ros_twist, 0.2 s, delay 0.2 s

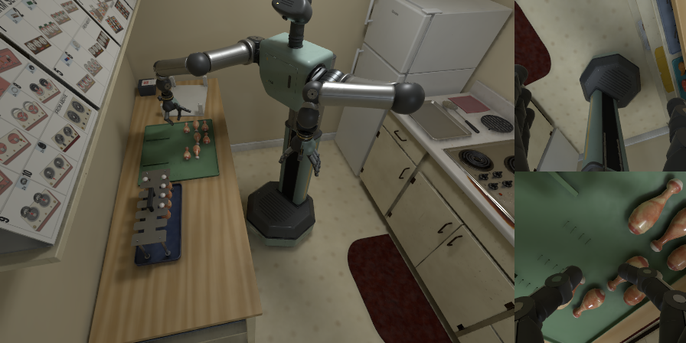R 480 -474 154, -4 1 -100, -97 -26 4, 34, tips 0 -27 145, 23 102 129, 0 25 147, -23 101 130. L 354 341 331, 0 0 -100, 48 -88 0, 126, tips 0 76 145, 23 -74 147, 0 -74 147, -23 -74 147. Base. Camera 993 773 1106, -46 -49 -74, -74 67 1

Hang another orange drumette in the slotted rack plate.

right_twist: {linear: {x: -0.046, y: -0.028, z: -0.035}, angular: {x: -0.02, y: -0.01, z: 1.24}}
right_gripper: {position: 0.034}
right_thumb: {thumb_x: 0.000, thumb_y: 0.000, thumb_z: 0.000}
right_index: {index_x: 0.000, index_y: 0.000, index_z: 0.000}
right_middle: {middle_x: 0.000, middle_y: 0.000, middle_z: 0.000}
right_ring: {ring_x: 0.000, ring_y: 0.000, ring_z: 0.000}
left_twist: {linear: {x: 0.000, y: 0.000, z: 0.000}, angular: {x: 0.00, y: 0.00, z: 0.00}}
left_gripper: {position: 0.126}
left_thumb: {thumb_x: 0.000, thumb_y: 0.000, thumb_z: 0.000}
left_index: {index_x: 0.000, index_y: 0.000, index_z: 0.000}
left_middle: {middle_x: 0.000, middle_y: 0.000, middle_z: 0.000}
left_ring: {ring_x: 0.000, ring_y: 0.000, ring_z: 0.000}
cmd_vel: {linear: {x: 0.000, y: 0.000}, angular: {z: 0.00}}
